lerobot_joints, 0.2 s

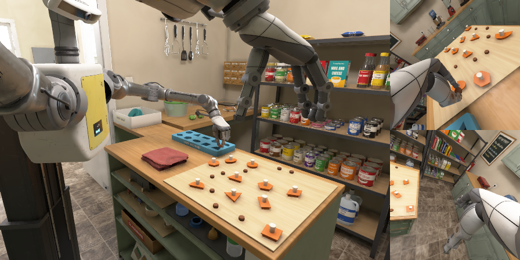R joints 1 124 13 123 101 -54 45, 532 -415 436, 0 0 -100, 100 0 0, 104, tips 9 -10 133, 25 112 135, 7 113 135, -11 113 131. L joints 37 72 -42 102 99 -51 -35, 620 363 96, 4 -5 -100, -50 86 -6, 6, tips 16 -33 134, 17 -64 136, 7 -47 75, -11 -44 67. Torso joints 809. Base. Camera 363 -772 515, 10 95 -28, 99 -10 0
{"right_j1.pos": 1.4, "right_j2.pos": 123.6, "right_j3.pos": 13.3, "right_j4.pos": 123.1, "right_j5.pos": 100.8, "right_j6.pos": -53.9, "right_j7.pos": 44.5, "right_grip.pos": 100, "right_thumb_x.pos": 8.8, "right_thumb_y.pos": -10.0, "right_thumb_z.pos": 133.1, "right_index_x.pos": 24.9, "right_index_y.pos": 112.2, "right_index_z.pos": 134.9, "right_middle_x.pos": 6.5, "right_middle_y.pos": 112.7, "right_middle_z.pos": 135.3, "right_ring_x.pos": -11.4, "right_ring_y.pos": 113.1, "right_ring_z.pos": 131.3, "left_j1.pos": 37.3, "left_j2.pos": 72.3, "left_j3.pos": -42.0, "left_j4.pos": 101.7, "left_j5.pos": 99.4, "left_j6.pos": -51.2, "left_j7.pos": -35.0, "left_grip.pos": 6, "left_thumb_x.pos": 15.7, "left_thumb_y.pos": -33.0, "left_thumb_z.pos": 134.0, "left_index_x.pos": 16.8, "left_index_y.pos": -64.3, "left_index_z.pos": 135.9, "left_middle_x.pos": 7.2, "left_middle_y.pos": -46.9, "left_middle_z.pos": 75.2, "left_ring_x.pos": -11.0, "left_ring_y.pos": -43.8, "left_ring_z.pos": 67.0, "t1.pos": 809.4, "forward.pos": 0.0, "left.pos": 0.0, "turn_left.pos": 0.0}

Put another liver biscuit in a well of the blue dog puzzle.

{"right_j1.pos": 1.4, "right_j2.pos": 123.7, "right_j3.pos": 13.3, "right_j4.pos": 123.2, "right_j5.pos": 100.7, "right_j6.pos": -53.9, "right_j7.pos": 44.6, "right_grip.pos": 100, "right_thumb_x.pos": 8.8, "right_thumb_y.pos": -9.9, "right_thumb_z.pos": 133.1, "right_index_x.pos": 24.9, "right_index_y.pos": 112.2, "right_index_z.pos": 134.9, "right_middle_x.pos": 6.5, "right_middle_y.pos": 112.7, "right_middle_z.pos": 135.4, "right_ring_x.pos": -11.4, "right_ring_y.pos": 113.1, "right_ring_z.pos": 131.4, "left_j1.pos": 32.4, "left_j2.pos": 76.8, "left_j3.pos": -38.1, "left_j4.pos": 99.7, "left_j5.pos": 106.4, "left_j6.pos": -52.5, "left_j7.pos": -42.8, "left_grip.pos": 0, "left_thumb_x.pos": 15.5, "left_thumb_y.pos": -36.8, "left_thumb_z.pos": 133.1, "left_index_x.pos": 17.2, "left_index_y.pos": -60.9, "left_index_z.pos": 135.1, "left_middle_x.pos": 7.1, "left_middle_y.pos": -46.8, "left_middle_z.pos": 75.5, "left_ring_x.pos": -11.0, "left_ring_y.pos": -43.8, "left_ring_z.pos": 66.9, "t1.pos": 809.5, "forward.pos": 0.0, "left.pos": 0.0, "turn_left.pos": 0.0}
